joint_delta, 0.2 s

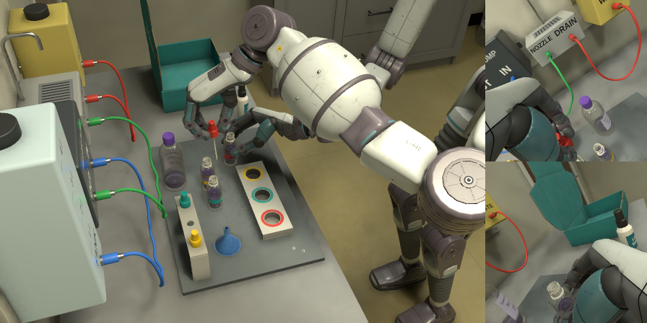R joints 23 13 -40 111 -50 -86 142, 647 -91 64, 86 11 -50, 12 -99 0, 25, tips 22 35 153, 29 81 154, 6 81 154. L joints 77 30 -65 109 33 -89 62, 714 3 216, 0 0 -100, -100 5 0, 14, tips 21 -41 153, 30 -73 155, 6 -77 155. Torso joints 517. Base. Camera 890 853 901, -20 -71 -67, -96 29 -2

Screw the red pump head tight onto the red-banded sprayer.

R499500500499501501501485t503533488i500478492m500489496 L496456484515479455540486t501493498i500506498m500503499 B500500500
